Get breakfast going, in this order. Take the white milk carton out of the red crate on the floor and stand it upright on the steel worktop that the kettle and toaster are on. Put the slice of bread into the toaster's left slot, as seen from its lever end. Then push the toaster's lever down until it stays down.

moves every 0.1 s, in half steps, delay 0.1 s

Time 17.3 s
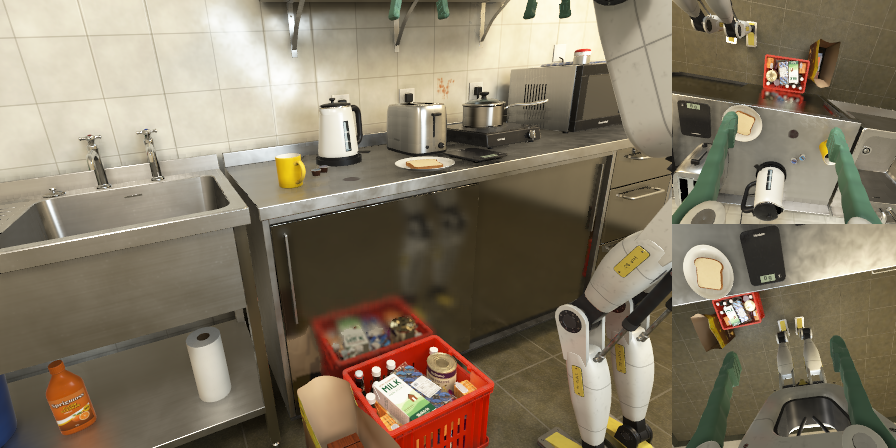C520 R651468558500600500592500539124e725380573 L551468508500600500408500461124e566383435

hold
R515500507 L493530493500516500500
R538500516 L484574480500544500500
R551500522 L478602475500560500500
R555500523 L476608475500564500500
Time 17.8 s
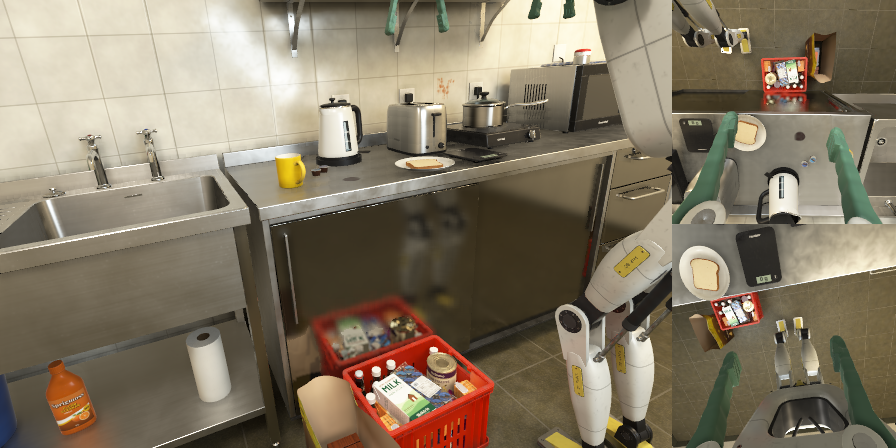C520 R658468561500600500592500539124e732380576 L548482505500600500401500488124e559390432

R556500524 L476608475500564500500
R556500524 L479606473500562502500
R541500518 L479606473500562502500
L477606473502564502500
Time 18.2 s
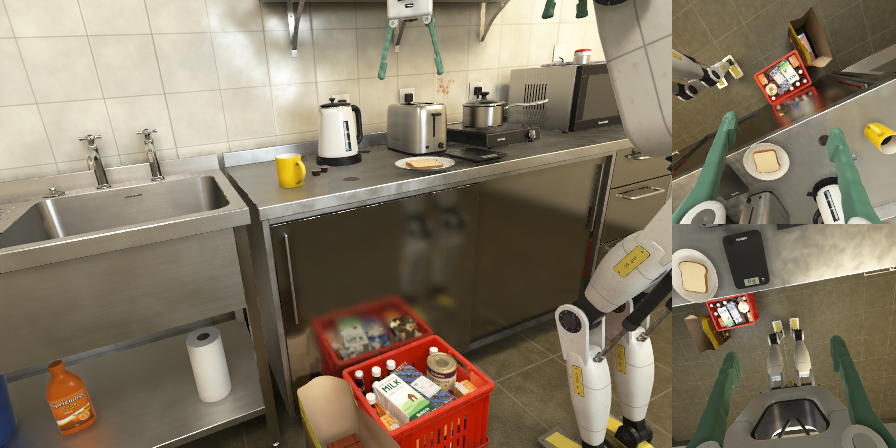C520 R670468566499600500592501539124e743381581 L543506499501600500407501535124e549403430

R502500500 L475608473502564500500e466556495
L475608473500564500500
L477608473500562502500
L479606473500562502500
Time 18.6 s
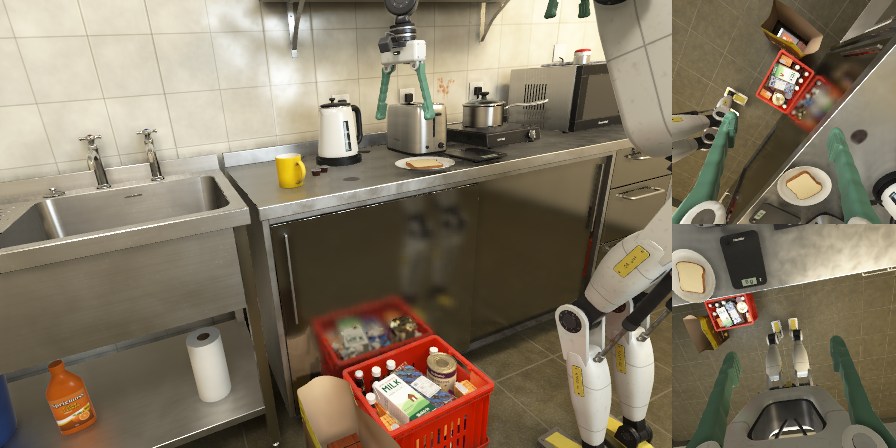C520 R670468566500600500592500539124e743381581 L538527494501600500430501571124e543412430

L484578480500546502500
L492534490502520502500
hold
L502496500500500502500
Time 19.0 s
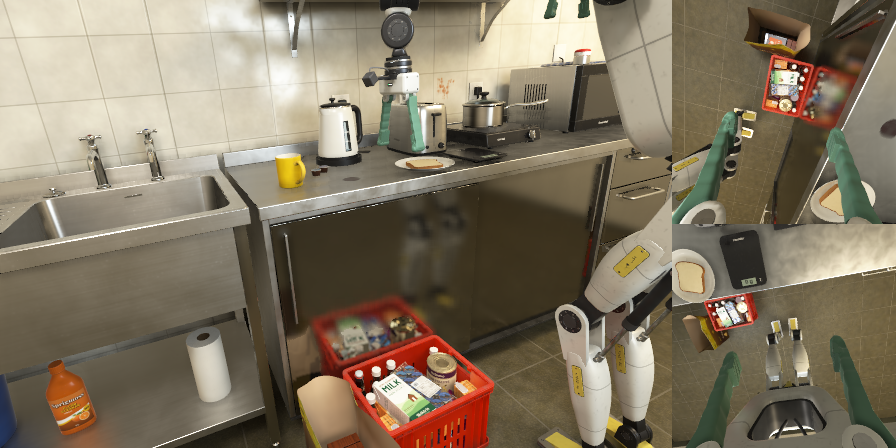C520 R670468566500600500592500539124e743381581 L535541490501600500452500588124e539421430

hold
L500500502
hold
hold
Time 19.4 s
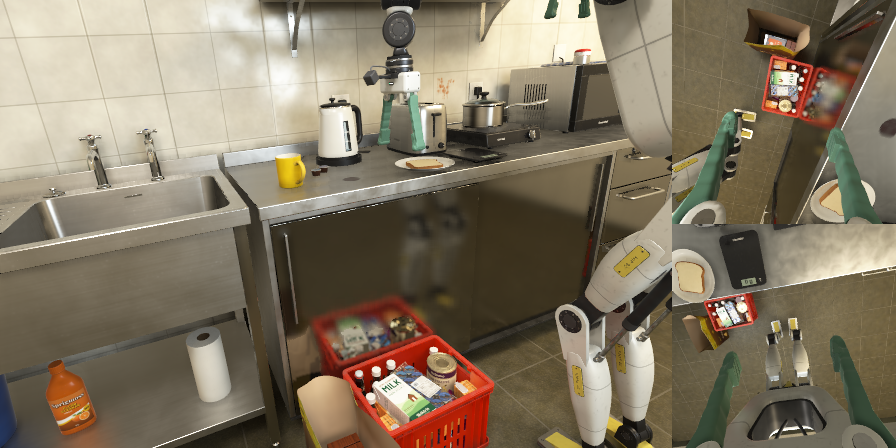C520 R670468566500600500592500539124e743381581 L535540490500600500452500587124e539421430

hold
R500506500e499510506 L500506498e502502502
R500518502e495524515 L500516498e501510504
R499528504498500500500e492536521 L500526500498500500500e500516508
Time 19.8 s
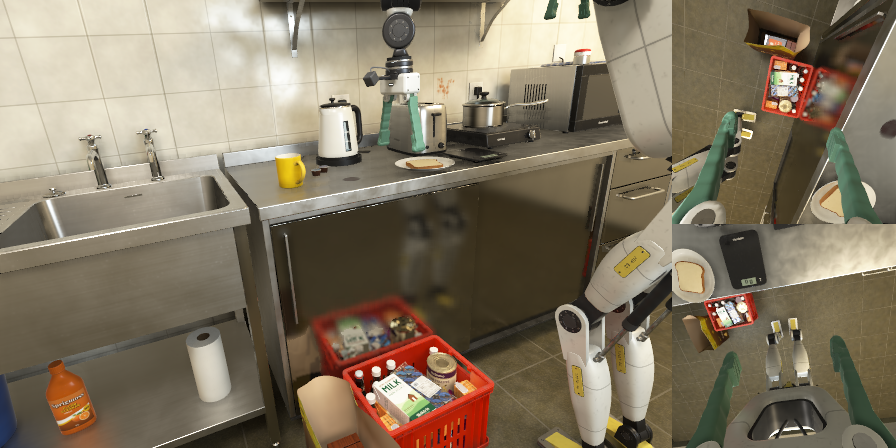C520 R670470566500600500592500539124e743381581 L536542490500600499451501587124e539421430

R498532502e492544521 L500530502e502520511
R500538500e491552523 L500538500e504524509
R500542500500500500500e489556522 L500544498e504528509
R500550500e489558524 L500550498e502534509
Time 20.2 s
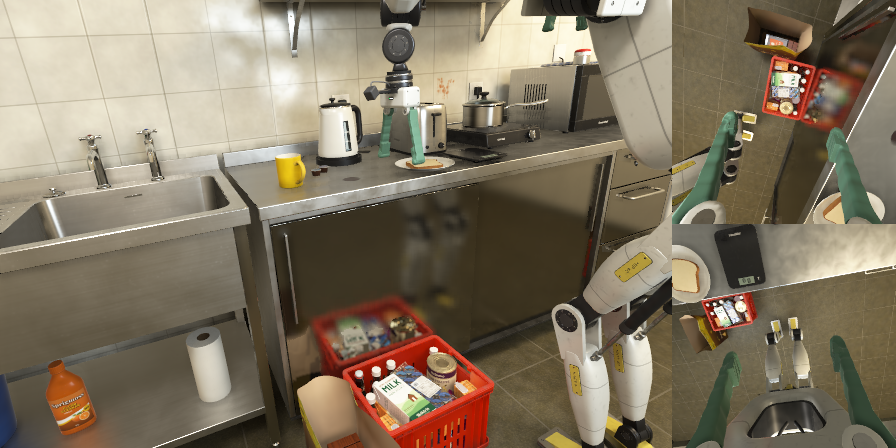C520 R670479566500600499592500539124e741395588 L536551490500600498451501587124e539428433

R500548498e489556522 L500548500e502534509
R500540500e491550516 L500540502e505530507
R500538500e493546513 L500538500e505528507
R500538498e494546511 L500538500e503530507
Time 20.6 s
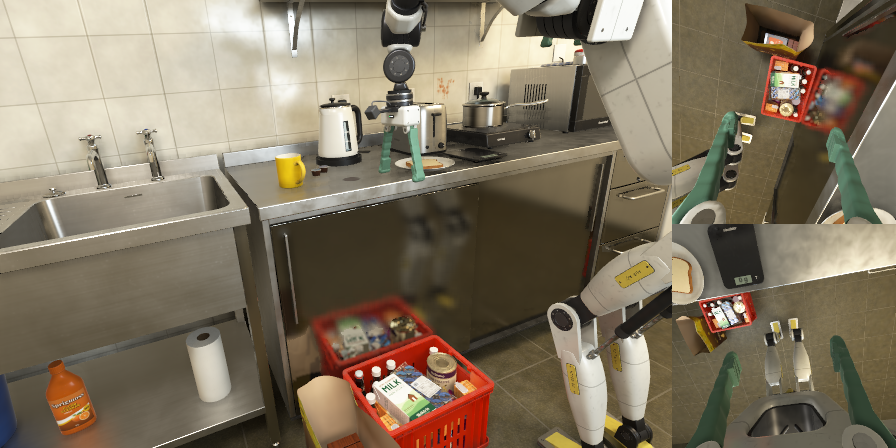C520 R669489566500600499592500539124e739406592 L535561490500600499451501587124e539435435

R500538498e491546513 L500540500e503532505
R500538500e494546511 L500538500e503530505
R500540500e494546511 L500538500e503532505
R500542500e491548513 L500540502e501534504
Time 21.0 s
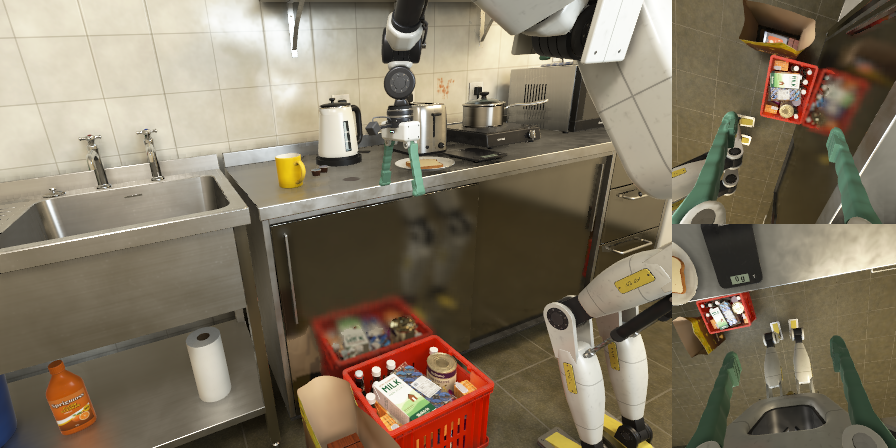C520 R670497566500600499592500539124e738414594 L536569490500600499452501587124e540440436

R500540500e492546511 L500540502e501532504
R500540500e494544511 L500540500e501534504
R500538500e494544511 L500540500e501532504
R500540500e492544511 L500540500e501534504
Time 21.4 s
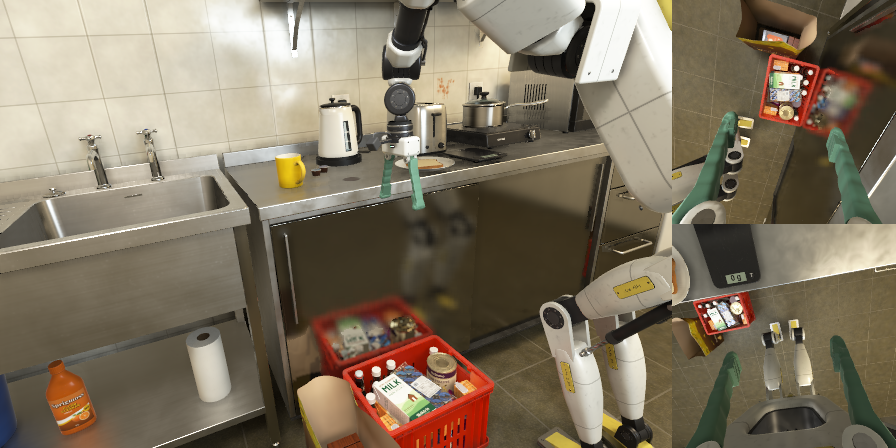C520 R670506566500600499592500539124e736424597 L536578490500600499451501587124e540448437

R500540500e494542509 L500538500e501532504
R500540500e494542509 L500540502e501532504
R500540500e494542509 L500542502e501534504
R500540500e495542507 L500542500e501534504
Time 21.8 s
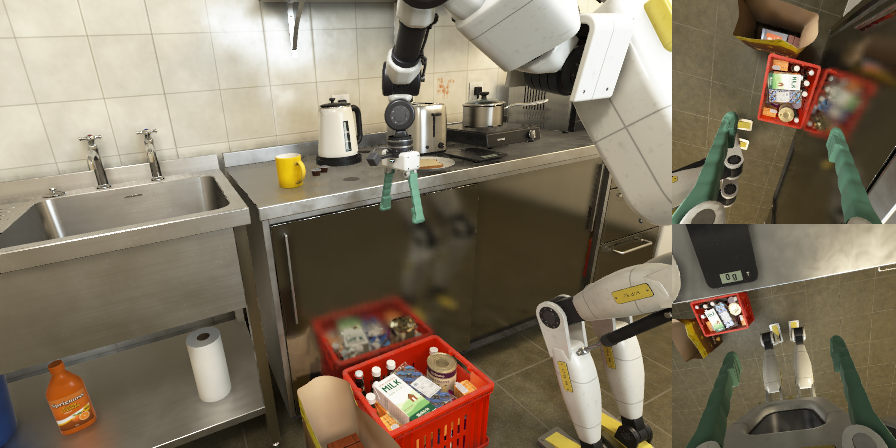C520 R670515566500600499592500539124e735434599 L535587490500600499451501587124e540455438

R500542500e495542507 L500542500e501534504
R500544500e494542509 L500544500e501536504
R500542500e494542509 L500542502e501534504
R500542500e494542509 L500542502e501534504
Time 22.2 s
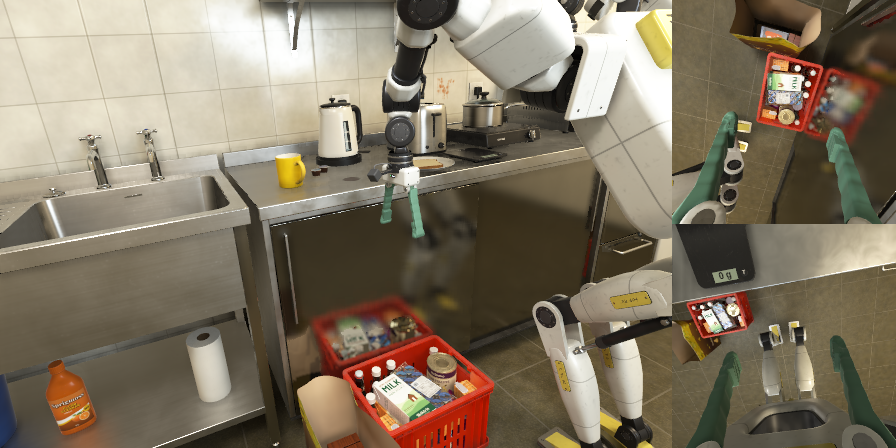C520 R670525566500600499592500539124e734446601 L535597490500600499451501587124e540466440

R500542500e495540507 L500542500e503532505
R500542500e495542507 L498540500e503532505
R500540500e496544509 L498536500502500500500e505528505
R500534502e496540509 L500532500e509524504
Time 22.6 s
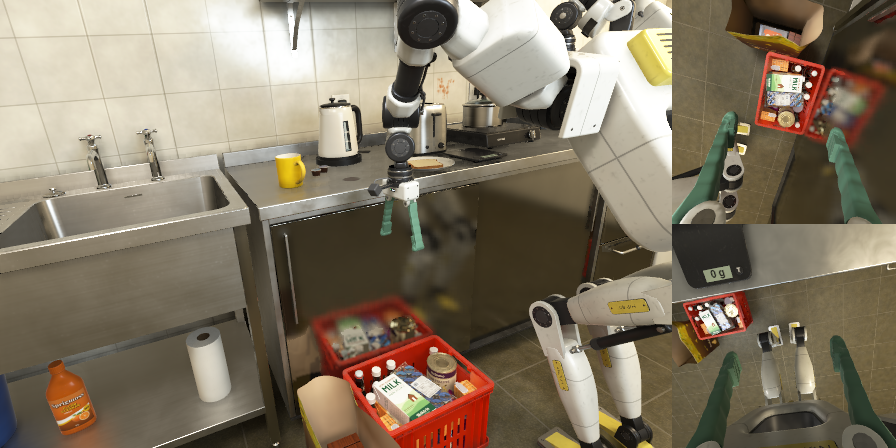C520 R670534566500600499592500539124e733453603 L535605490500600499451501587124e540471441

R500526502e496532507 L502524500e507518504
R500518502e499520506 L502514502e505510503
hold
L500502498
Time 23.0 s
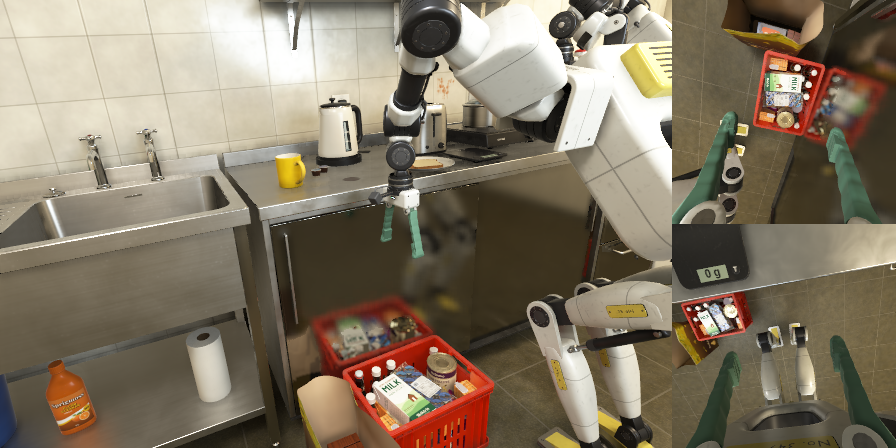C520 R669538567500600499592500539124e732460604 L535610491500600500451500587124e542475442

R500502500
hold
hold
L498550500500520500500
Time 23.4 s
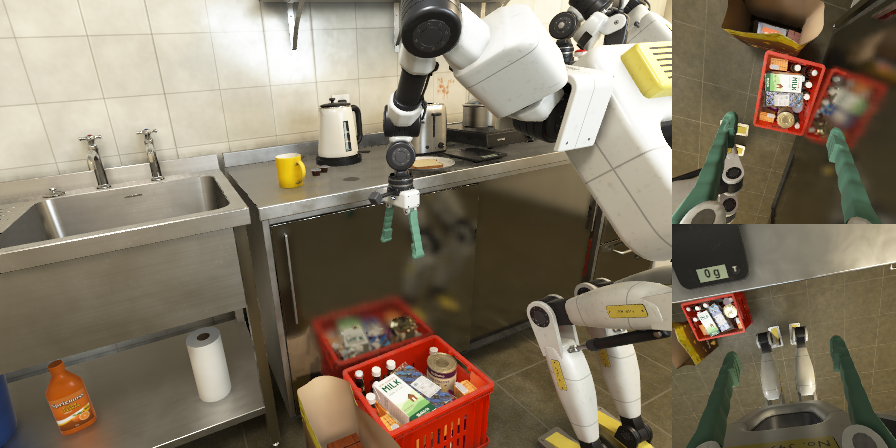C520 R669539567500600499592500539124e732460604 L535610490500600500451500587124e542475442

L498598500500540500500
L500616500500546500500
L500614502500546500500
L502612500500546500500
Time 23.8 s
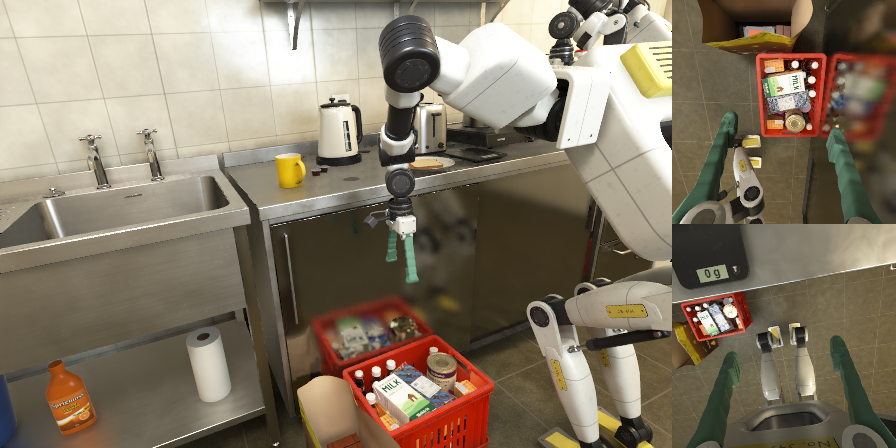C520 R669539567500600499592500539124e732460604 L535633490501600500482501598124e530496445

L502612498502546502500
L500612498502546502500
L498610500500546500500
L500608502500544500500
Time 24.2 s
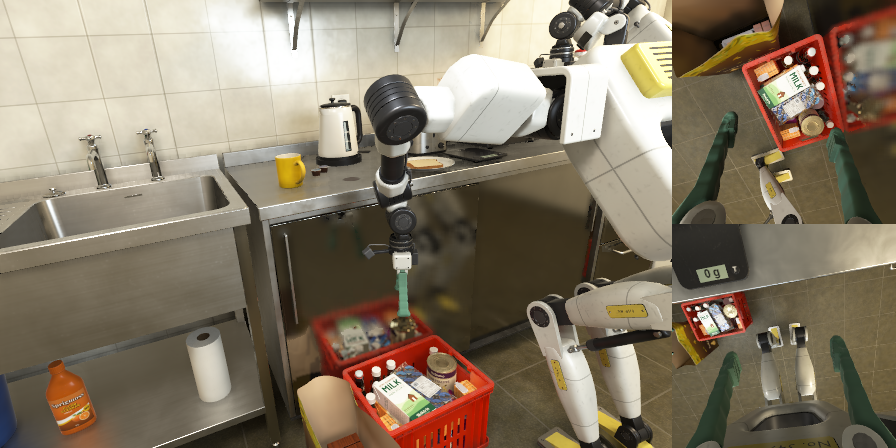C520 R669539567500600499592500539124e732460604 L535655490501600500513500599124e526514446

L500606500502542502500
L500606500502540502500
L500606500500540502500
L500606502500538502500
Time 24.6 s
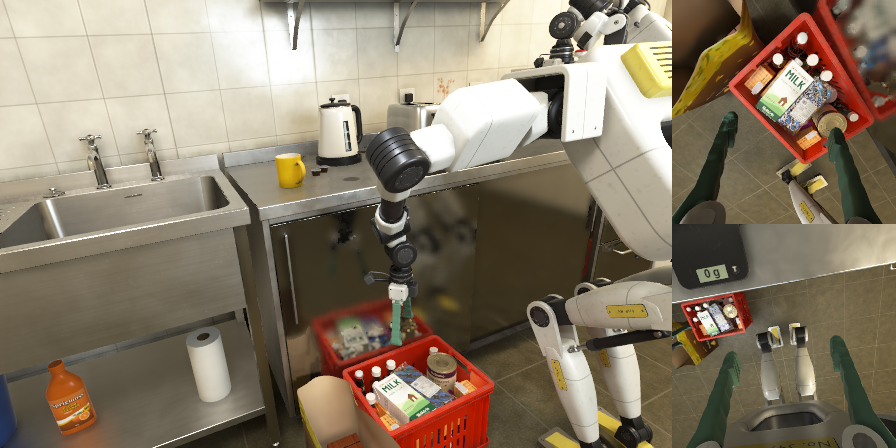C520 R670539567500600499592500539124e732460604 L535679490501600500544500590124e527539444

L500604502502538502500
L500602500502540502500
L500602498500540500500e526582522
L500604500500538500500
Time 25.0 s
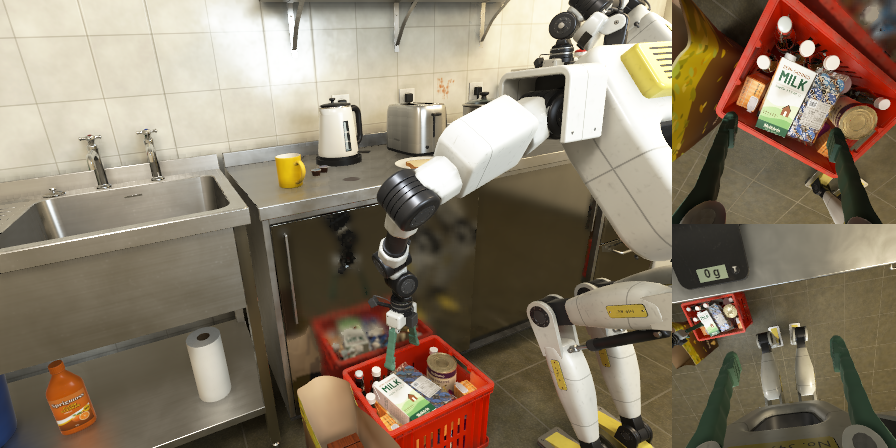C520 R670539567500600499592500539124e732460604 L535705490501600499571500570124e534565447

L500596502502536502500
L502558498502522502500
L500516500
hold
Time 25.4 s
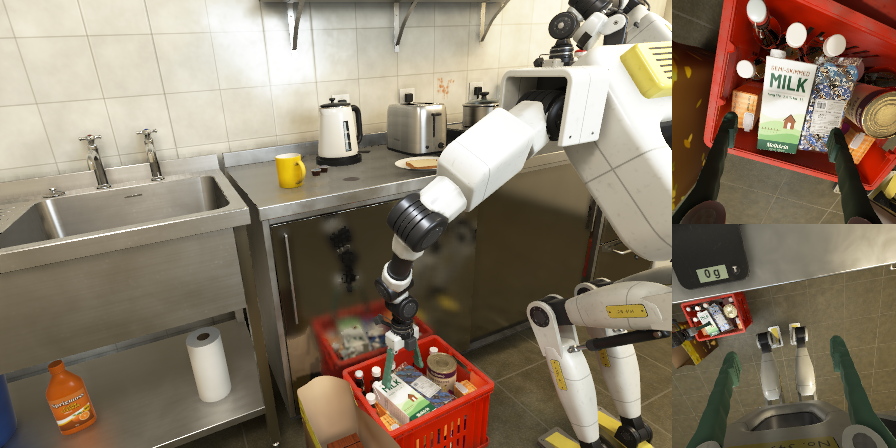C520 R669539567500600499592500539124e732460604 L535718490500600500582500557124e538576451

hold
L501530496500500500487
L501562494500500500476
L503570495
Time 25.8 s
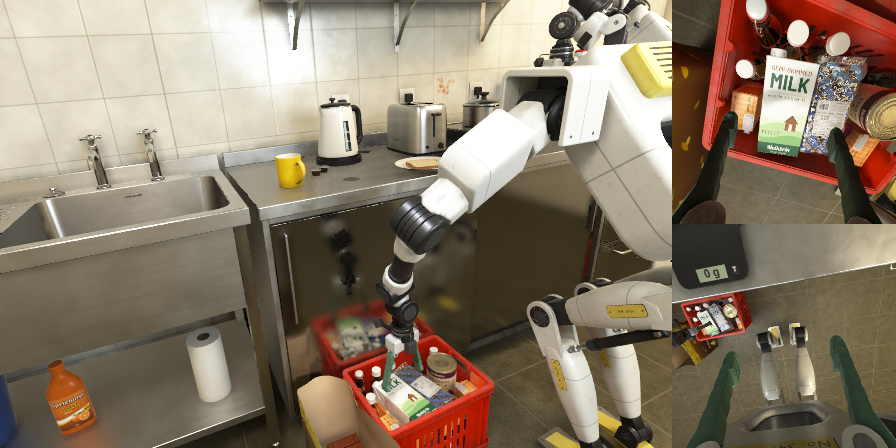C520 R670539567500600499592500539124e732460604 L536723490500600500582500557122e539577452

L501560496500500502500
L503548496
L500536498
L500530500
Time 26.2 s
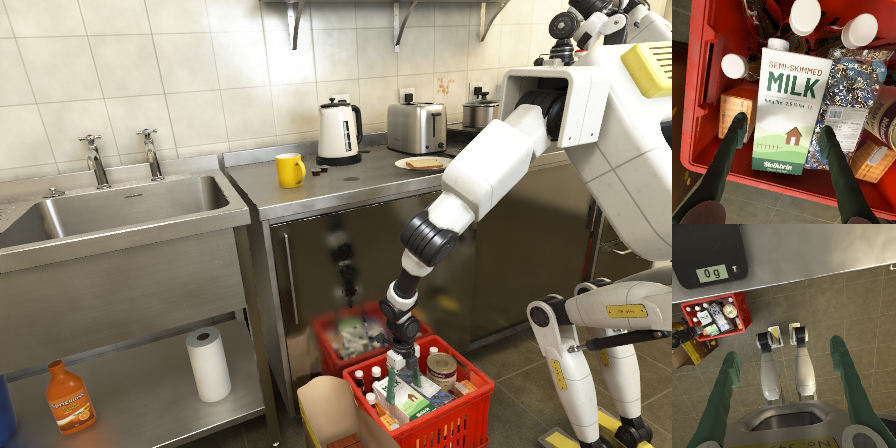C520 R669539567500600499592500539124e732460604 L536736489500600500582500557100e547590458

L500526500
L498516500
L496504499
L491500496
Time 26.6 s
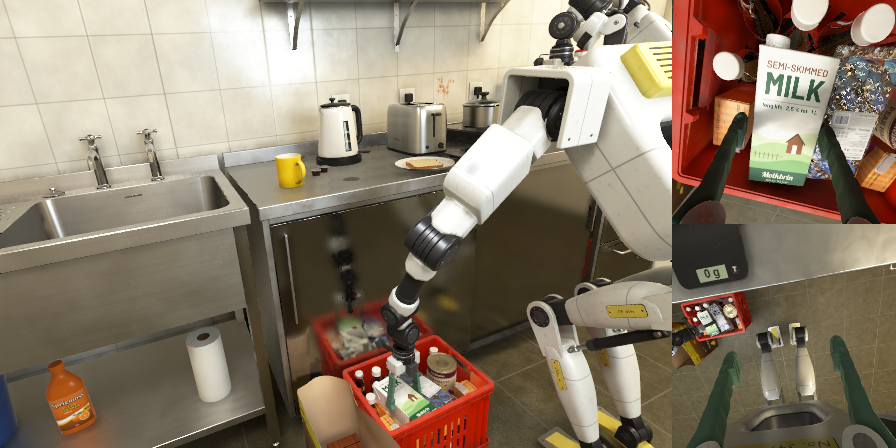C520 R669539567500600499592500539124e732460604 L535740489500600500582500557100e549593460

L485500493
L481500492
L477500491
L479500492
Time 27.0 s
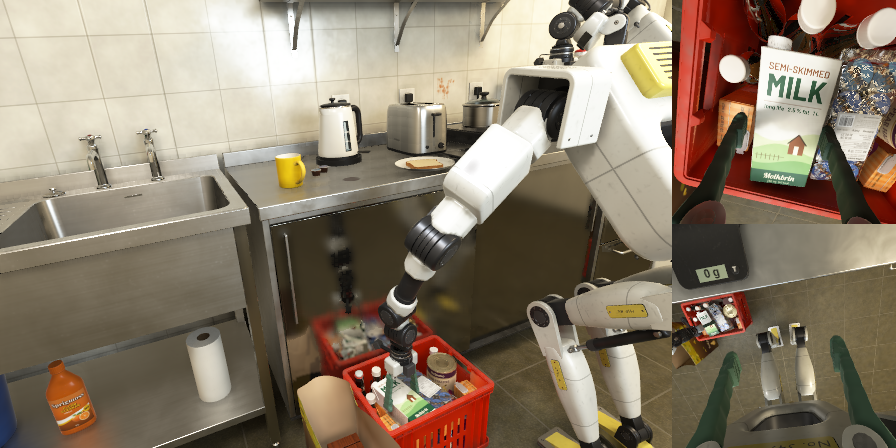C520 R670539567500600499592500539124e732460604 L533740488501600500582499557101e549593461

L483502493
L491506496
L495514497
L495524497
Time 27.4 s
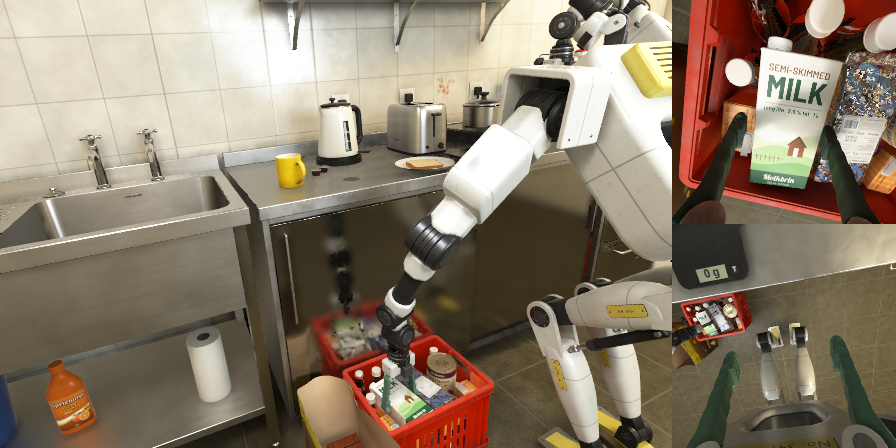C520 R670539567500600499592500539124e732460604 L532740488501600501582499557101e550593462

L495532495498500502497
L493536493
L495534493
L498526491495498507493
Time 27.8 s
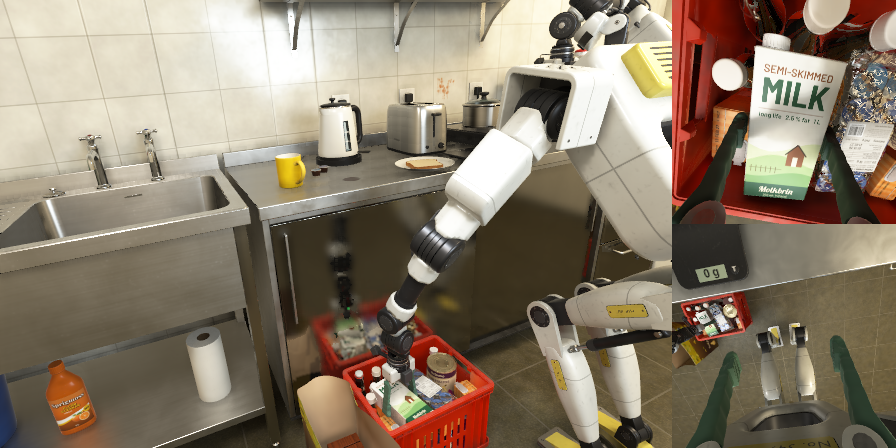C520 R670539567500600499592500539124e732460604 L533746488502600502583497556100e554598467

L500516492495498507478
L500512490
hold
hold
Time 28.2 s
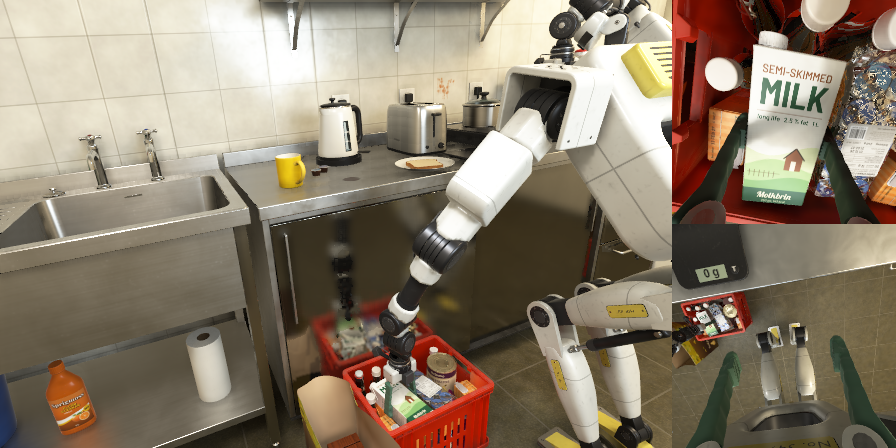C520 R670539567500600499592500539124e732460604 L533747489501600502583498556090e555599468

hold
L498512489
hold
hold
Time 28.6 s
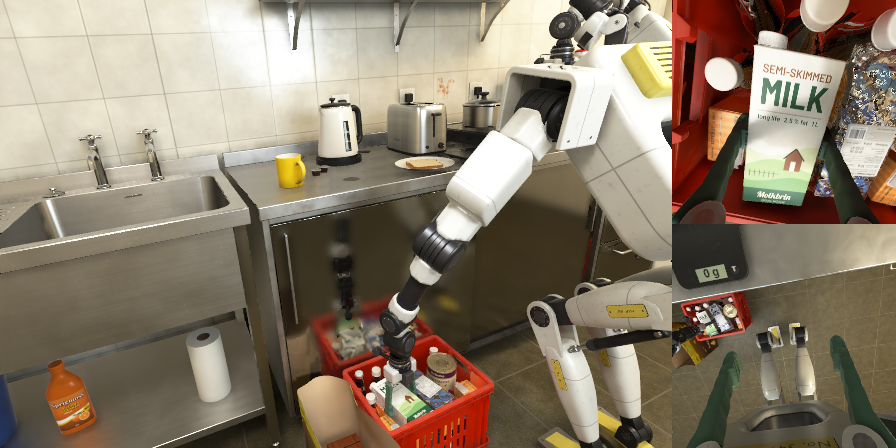C520 R670539567500600499592500539124e732460604 L533747489501600502583498556089e555599468

hold
hold
L495506495
L494498501495500503500
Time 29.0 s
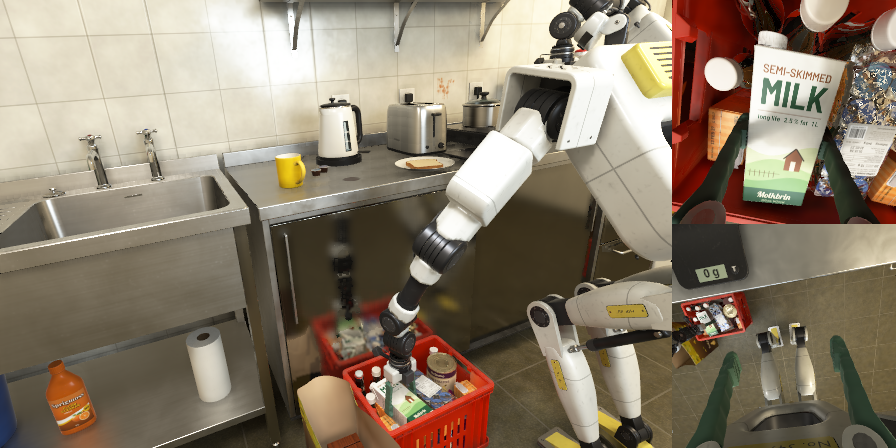C520 R670539567500600499592500539124e732460604 L533747489501600502583498556088e555599468

L491482504
L491462506
L496436509
L498414502
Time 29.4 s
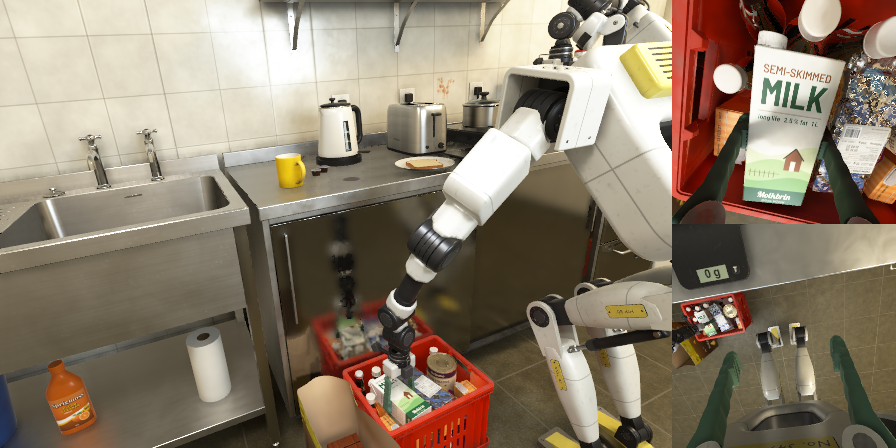C520 R669539567500600499592500539124e732460604 L532740490499600499583501556087e549593463

L500408500
L500410500
L500410498
L501408494
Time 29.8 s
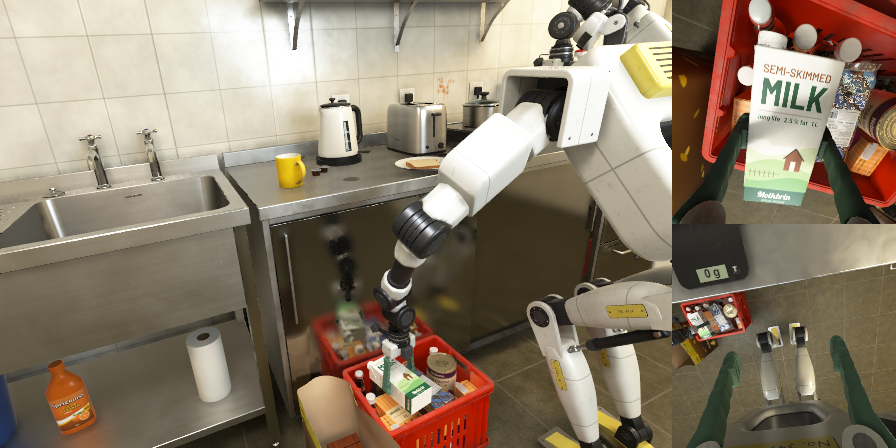C520 R669539567500600499592500539124e732460604 L532721490499600500582501557087e539577452

L507404487
L511402478
L511400474
L511398474
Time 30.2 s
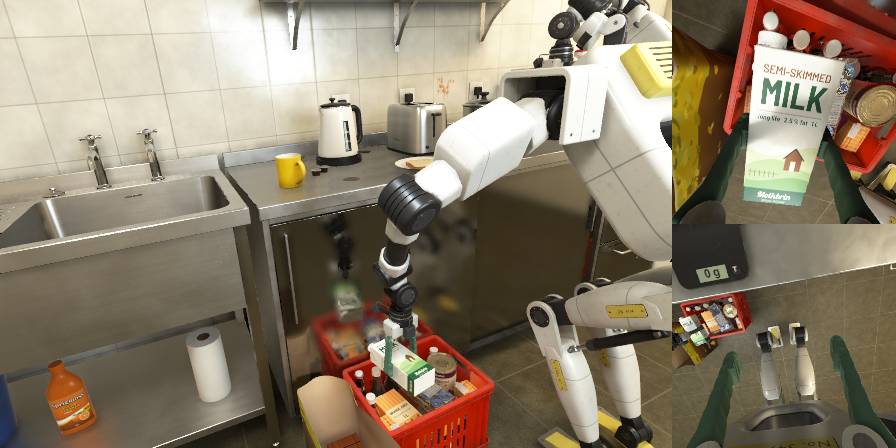C520 R669539567500600499592500539124e732460604 L534700486499600500582501557087e531558445

L511398474
L513406474
L507440485
L503478495
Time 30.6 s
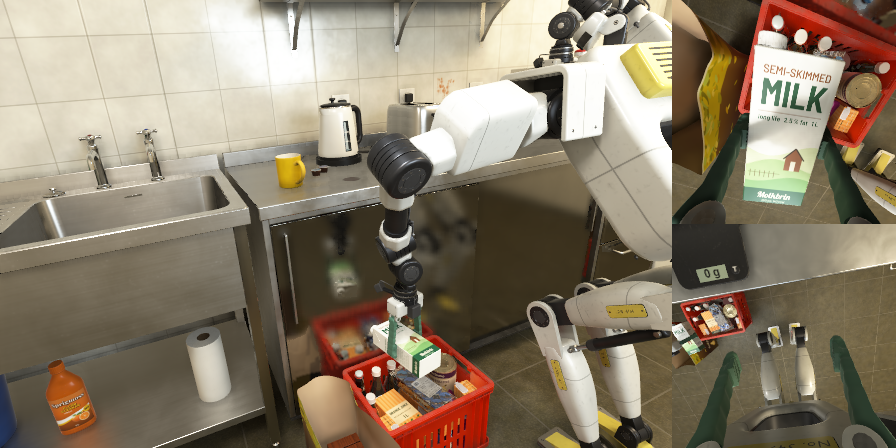C520 R669539567500600499592500539124e732460604 L536683481499600500583501556087e528541443

hold
hold
hold
hold
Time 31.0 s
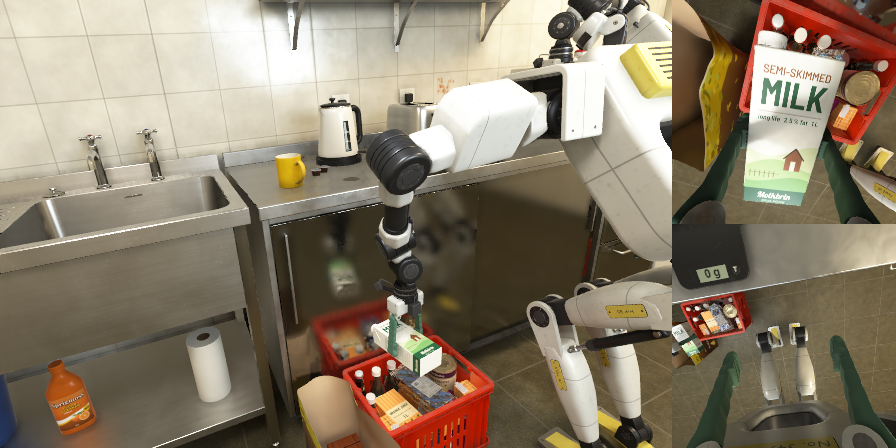C520 R669539567500600499592500539124e732460604 L536682481500600500583500556087e527539443

R502498500 L500490500
R500492500e502492498 L500486500e500486498
R502484498e503482496 L500478500e501480496
R502476498e503474496 L500468500e503474495
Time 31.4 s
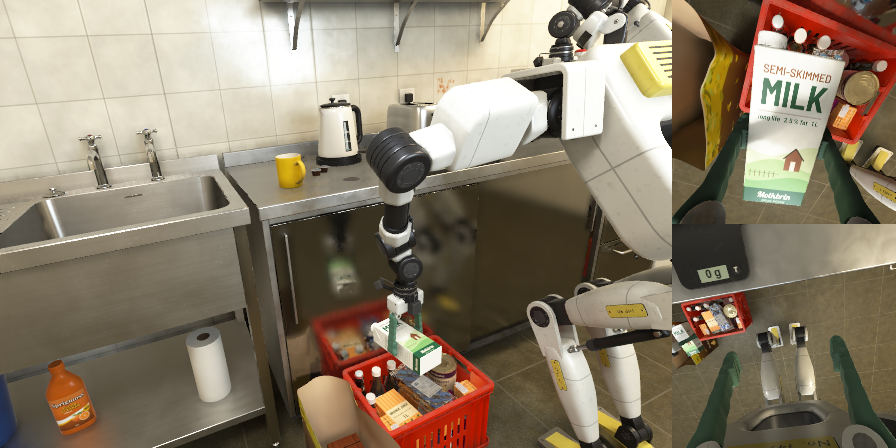C520 R669537567500600499592500539124e733458603 L536681481500600500583500556087e527537443

R502468498e503468495 L500462502e504468493
R502462500e505462493 L500456502e504462493
R502454500e506456489 L500450500e502454492
R500448500e507452487 L500442500e501446494
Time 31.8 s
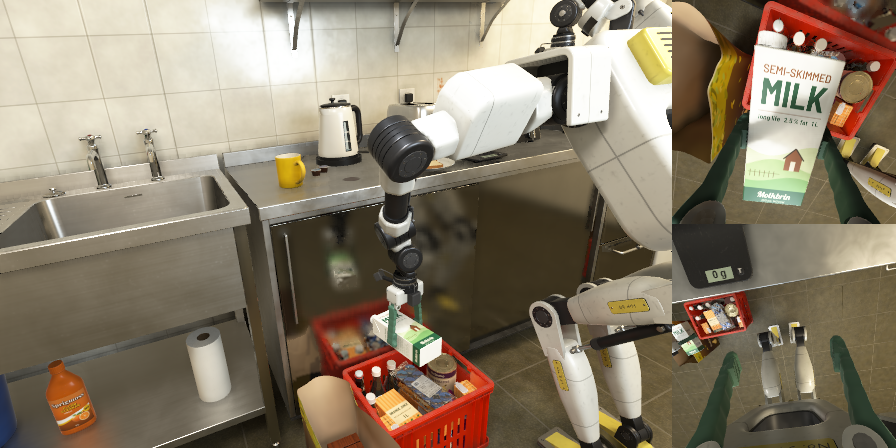C520 R669528566500600499592500539124e734450602 L536672481500600500583500556087e528530441

R502448500e507452487 L500442502e501446494
R502454500e506456489 L500446502e502452492
R500462500e504462493 L500454500500500500500e504458493
R500462500e504462493 L500456500e501460494
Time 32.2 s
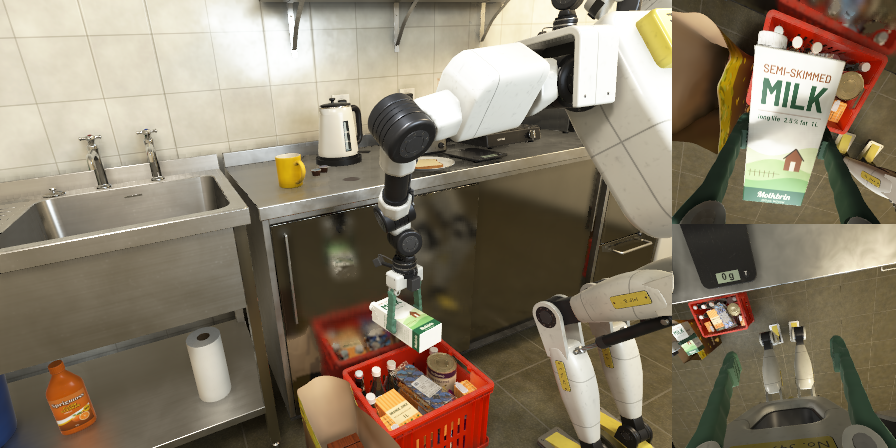C520 R669519566500600499592500539124e735442599 L536662481500600500582500557087e528522440

R502462500e504462493 L500456502e501460494
R502462498e505462493 L500454500e501458494
R502462500e504462493 L500456500e501458496
R502462500e504462493 L500456500e501460496
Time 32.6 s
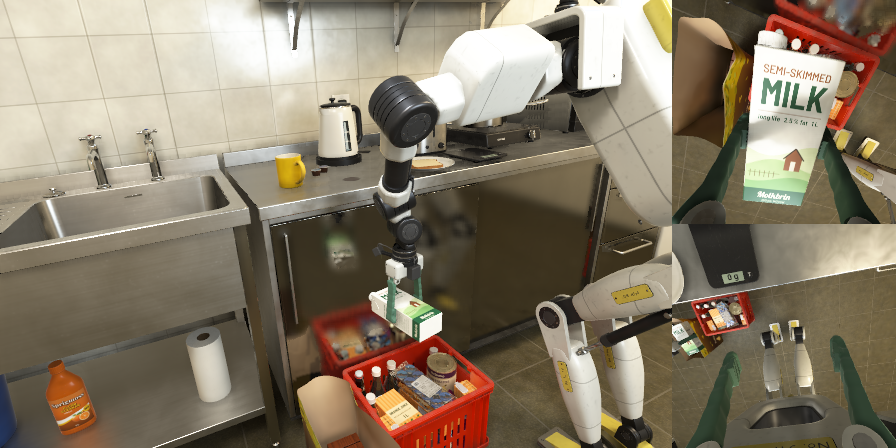C520 R669510566500600499592500539124e735433598 L536654481500600500582500557087e529514439

R502462500e504462493 L502456500e501460494
R500462500e504462493 L502456500e501460494
R502462500e503462495 L500456502e501460496
R502460500e504460493 L500452502e501456496
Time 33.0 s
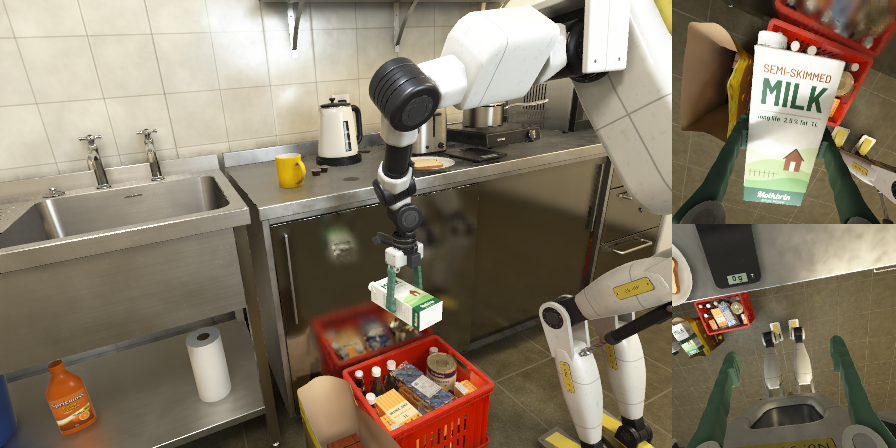C520 R669501566500600499592500539124e736425596 L536645482500600500583500556087e529507438

R502458500e504460493 L500452502e501456494
R502460500502500500500e504460493 L500454500e503458495
R500462500e503460495 L500456500e504460493
R500460498e504458493 L500452502502500500500e504458493
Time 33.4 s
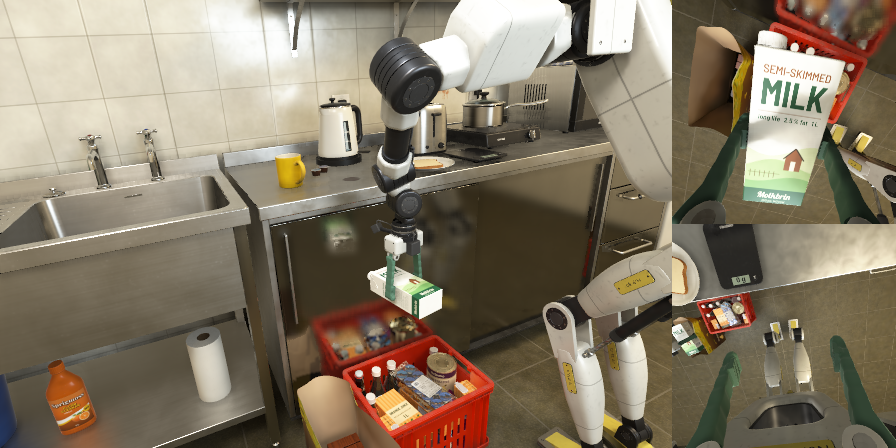C520 R669492567500600500592500539124e737416594 L536636482500600500582500557087e530499437

R502458498e505458493 L502450502e502456492
R502456500e505458493 L502450500e501456494
R502458500e505458493 L502452500e503460495
R502460498e504458493 L500454500e504462493
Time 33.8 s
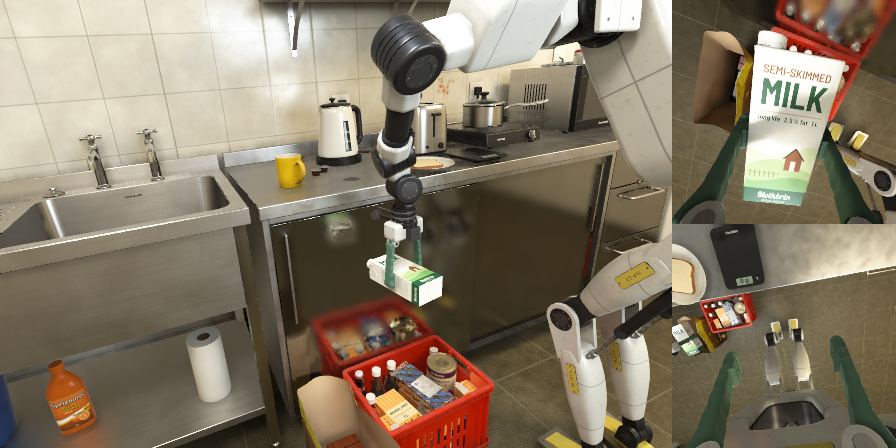C520 R669483566500600500592500539124e738407593 L536627482500600501582500557087e531490436

R502458498e504458491 L500452500e504462493
R502460500e504460491 L500454502500500502500e504462493
R502464500e504460493 L500456500e505464493
R502460500e504458491 L500454500e506464489
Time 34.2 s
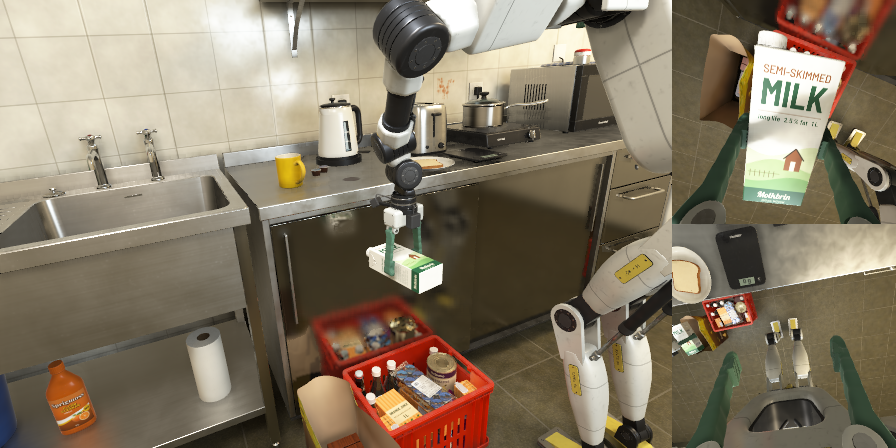C520 R670473566500600500592500539124e738395590 L536617482499600501582500557087e532481434

R500460500e506458489 L500452500e508464489
R500464500e504460489 L502456498e508468489
R502470500e504462489 L503462496e511474488
R502478500e506470491 L505472495498500500500e512482490
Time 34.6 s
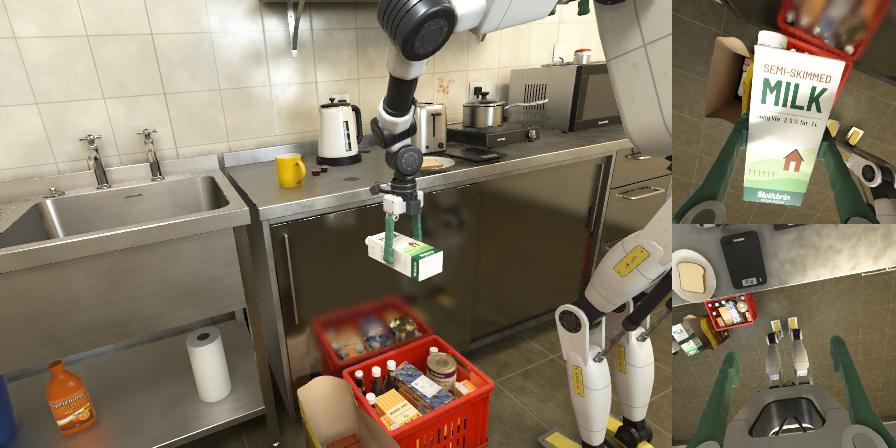C520 R669466566500600500592500539124e739388588 L536610482499600501583500556087e534476432

R502488500498500500500e503482495 L503480495e509494494
R502498502 L503488495e505498497
L501492496e500496500
R500496500 L500490502500500500500e498496502
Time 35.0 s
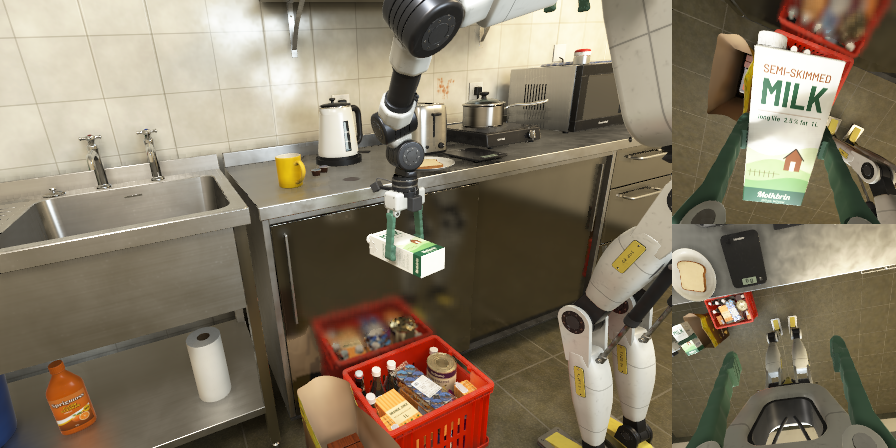C520 R669464567501600499592500539124e739384587 L536608480499600500582501557087e536475430

Le497496504
L502490502
hold
L500470510509500506500
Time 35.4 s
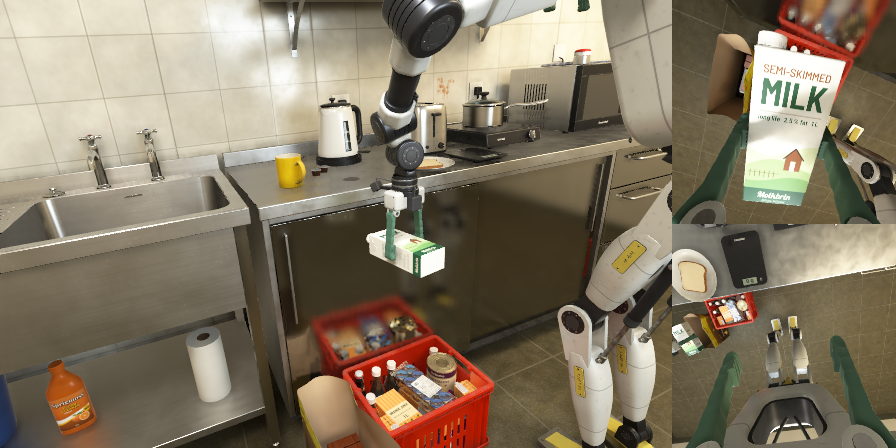C520 R669464567501600499592500539124e739384587 L536608481500600499582501557087e536475430

L497434524522500515500
L495410534529500518500
L501404535531502518500
L501406537531502520500
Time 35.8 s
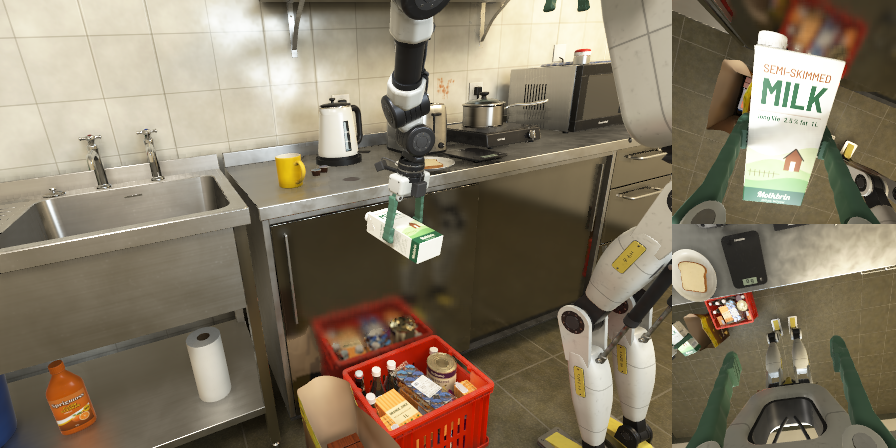C520 R669464566501600499592500539124e739384587 L536592487486597519583500556087e533455427

L497408536531500520500
L494412540531500518500
L494416542531502518500
L493418544531500520500
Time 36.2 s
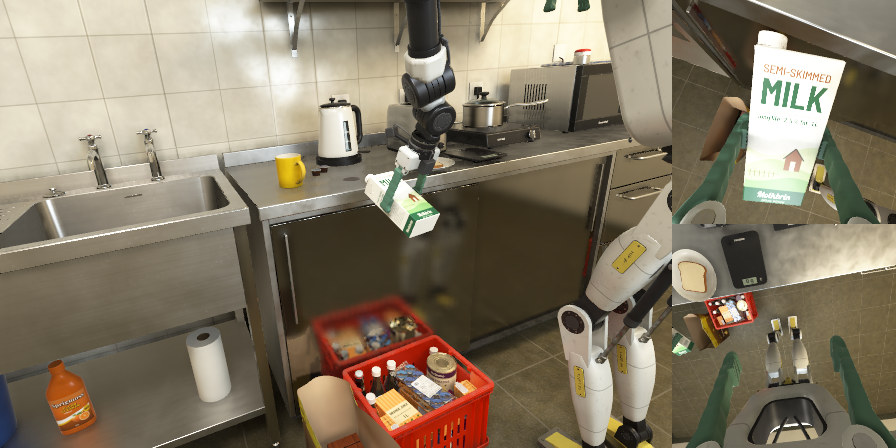C520 R669464567501600499592500539124e739384587 L535576494474588539583500556087e533442429

L491420545531500520500
L488424549533500521500
L485428552533500521500
L487432553533498519500
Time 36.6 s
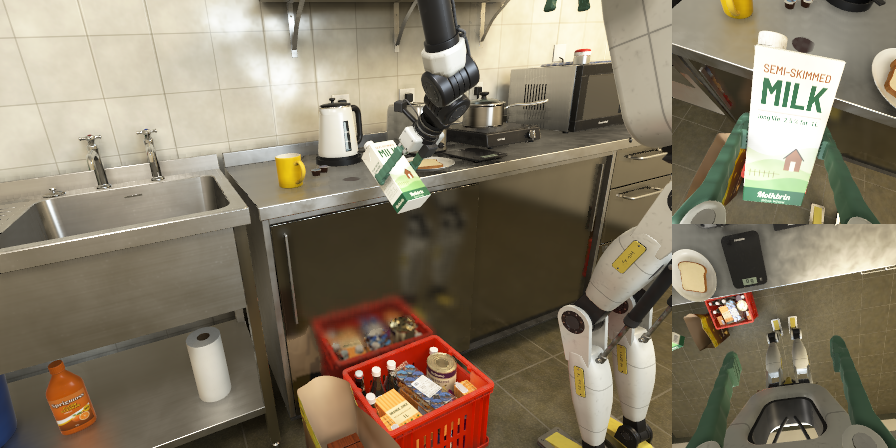C520 R669464567501600499592500539124e739384587 L532558506461570560583500555087e533441428

L485432556533498521500
L485438556533500521500
L482442560533500521500
R502500500 L482450562531500520500
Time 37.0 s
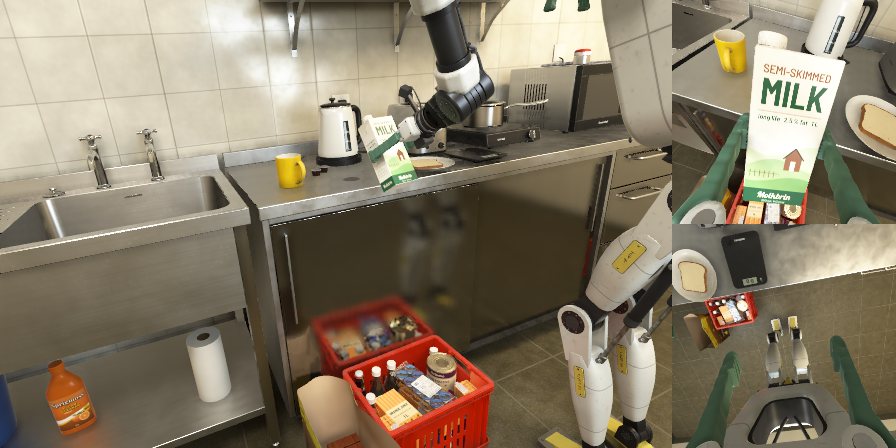C520 R669464567501600499592500539124e739384587 L529546518451546574584499555087e534454425

L481460566531500518500
L480472569529500518500
L479482573525500515500
L478492577524500515500
